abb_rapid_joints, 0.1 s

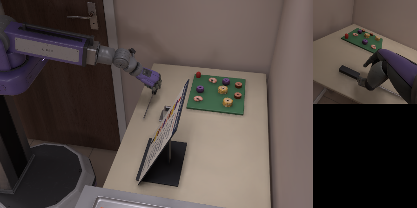R joints -5 77 19 15 -38 8, 653 118 56, 3 34 -94, 100 -8 0, 17, tips 15 22 122, 15 73 123, 6 36 87, -9 32 78, -18 32 70. Torso joints 628. Base. Camera 891 -1211 1030, -13 77 -63, 99 15 -3
MoveAbsJ [-5.2,77.4,19.3,15.4,-38.0,7.9], vmax, fine, tool0;
g_MoveTo 17.3;
Set_thumb [14.9,22.0,122.0];
Set_index [15.3,72.5,122.7];
Set_middle [6.3,36.1,86.6];
Set_ring [-9.0,31.7,78.2];
Set_little [-18.4,32.3,70.2];
Set_torso [628.3];
Set_base [0.0,0.0,0.0];

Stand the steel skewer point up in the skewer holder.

MoveAbsJ [-5.3,77.2,19.6,15.4,-37.8,7.9], vmax, fine, tool0;
g_MoveTo 17.2;
Set_thumb [15.1,22.6,121.6];
Set_index [15.1,72.9,122.7];
Set_middle [5.5,36.5,86.7];
Set_ring [-9.1,31.5,77.6];
Set_little [-18.1,32.3,71.3];
Set_base [0.2,-0.1,0.0];
